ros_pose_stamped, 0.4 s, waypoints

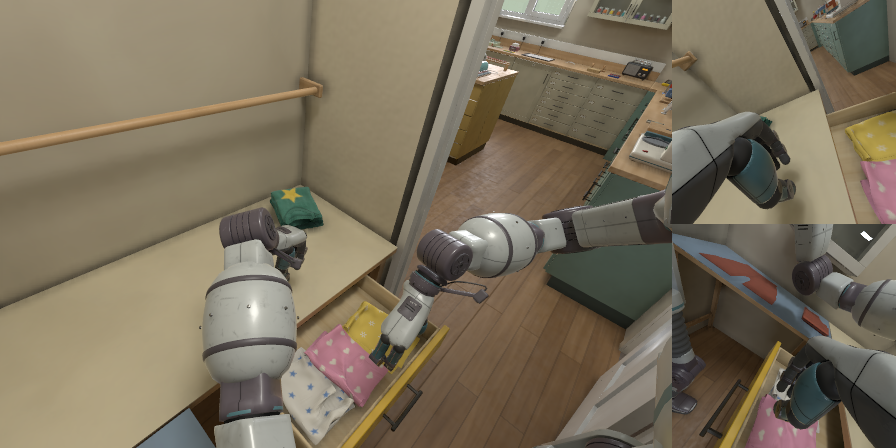R 332 -16 872, 2 1 -100, 5 100 1, 13, tips 21 40 153, 30 74 155, 6 75 154. L 647 -4 908, 3 -8 -100, -33 94 -9, 27, tips 21 -34 153, 30 -81 154, 6 -82 154. Base. Camera 226 414 1526, 46 -64 -61, -75 -65 12
right_pose: {position: {x: 0.3323, y: -0.0160, z: 0.8718}, orientation: {x: 0.023, y: 1.000, z: 0.004, w: 0.011}}
right_gripper: {position: 0.0134}
right_thumb: {thumb_x: 0.0214, thumb_y: 0.0404, thumb_z: 0.1530}
right_index: {index_x: 0.0297, index_y: 0.0740, index_z: 0.1547}
right_middle: {middle_x: 0.0060, middle_y: 0.0745, middle_z: 0.1545}
left_pose: {position: {x: 0.6466, y: -0.0037, z: 0.9081}, orientation: {x: -0.168, y: 0.985, z: -0.044, w: 0.007}}
left_gripper: {position: 0.0266}
left_thumb: {thumb_x: 0.0212, thumb_y: -0.0344, thumb_z: 0.1533}
left_index: {index_x: 0.0296, index_y: -0.0810, index_z: 0.1543}
left_middle: {middle_x: 0.0061, middle_y: -0.0818, middle_z: 0.1543}
base: {forward: 0.0000, left: 0.0000, turn_left: 0.000}

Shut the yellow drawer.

right_pose: {position: {x: 0.2830, y: -0.0209, z: 0.8580}, orientation: {x: 0.023, y: 0.999, z: 0.004, w: 0.030}}
right_gripper: {position: 0.0004}
right_thumb: {thumb_x: 0.0214, thumb_y: 0.0455, thumb_z: 0.1530}
right_index: {index_x: 0.0297, index_y: 0.0660, index_z: 0.1548}
right_middle: {middle_x: 0.0060, middle_y: 0.0665, middle_z: 0.1545}
left_gripper: {position: 0.0265}
left_thumb: {thumb_x: 0.0210, thumb_y: -0.0341, thumb_z: 0.1527}
left_index: {index_x: 0.0296, index_y: -0.0809, index_z: 0.1543}
left_middle: {middle_x: 0.0060, middle_y: -0.0822, middle_z: 0.1542}
base: {forward: 0.0000, left: 0.0001, turn_left: 0.000}
